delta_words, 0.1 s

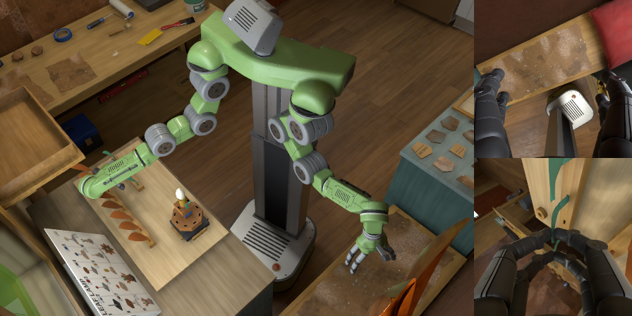R -609 1412 1034, 4 63 78, -56 66 -50, 0, tips 18 -7 146, 18 7 146, -18 6 145, -18 -4 146. L 368 1350 565, 11 98 -17, -96 5 -29, 126, tips 18 74 147, 18 -74 147, -18 -74 147, -18 74 147. Base. Camera 1540, -5 80 60, 100 6 0

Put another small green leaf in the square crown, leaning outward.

R up 7t500521488i500469481m500472482r500529481 L right 0 B500500500
